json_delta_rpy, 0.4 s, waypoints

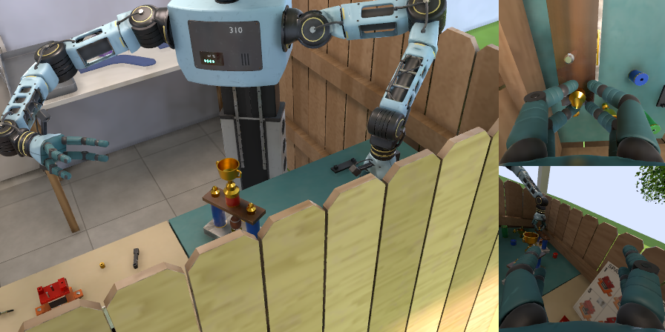R 541 -226 389, 16 98 -7, 93 -12 35, 112, tips 19 -66 131, 19 66 131, -19 66 131, -19 -66 131. L 314 430 157, -1 0 -100, -81 -59 1, 11, tips 19 15 129, 19 -13 129, -19 -10 128, -19 13 130. Base. Camera 1304 375 1035, -75 -22 -62, -22 97 -8

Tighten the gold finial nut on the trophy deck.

{"right": {"position": {"x": 0.1, "y": -0.1, "z": -0.1}, "rotation": {"roll": 0.0, "pitch": -0.1, "yaw": 0.0}}, "left": {"position": {"x": 1.3, "y": 0.0, "z": -0.2}, "rotation": {"roll": -0.3, "pitch": -0.6, "yaw": 0.5}, "grip": 0.23, "thumb": {"thumb_x": -0.3, "thumb_y": 6.3, "thumb_z": 2.0}, "index": {"index_x": 0.0, "index_y": -7.7, "index_z": 2.6}, "middle": {"middle_x": 0.0, "middle_y": -11.8, "middle_z": 3.3}, "ring": {"ring_x": 0.0, "ring_y": 7.8, "ring_z": 2.2}}}
